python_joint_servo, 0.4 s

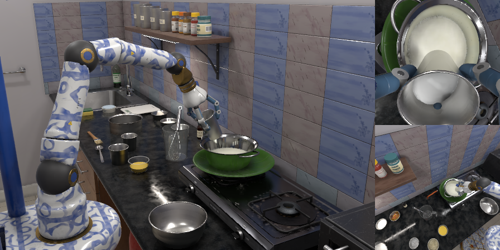R joints -46 20 -36 89 4 47 77, 610 140 274, 47 -3 -88, 37 -90 23, 56, tips 0 -35 146, 32 18 146, -31 18 146. Torso joints 503. Camera -36 -1063 713, 40 86 -31, 90 -43 -2
arm.servo_j([-0.812, 0.355, -0.629, 1.560, 0.075, 0.818, 1.348])
arm.gripper.move(0.056)
arm.move_thumb(0.000, -0.035, 0.146)
arm.move_index(0.032, 0.018, 0.146)
arm.move_middle(-0.031, 0.018, 0.146)
torso.move(0.503)

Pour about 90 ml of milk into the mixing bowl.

arm.servo_j([-0.743, 0.468, -0.627, 1.549, 0.089, 0.491, 1.328])
arm.gripper.move(0.041)
arm.move_thumb(0.000, -0.021, 0.142)
arm.move_index(0.014, 0.007, 0.140)
arm.move_middle(-0.014, 0.008, 0.140)
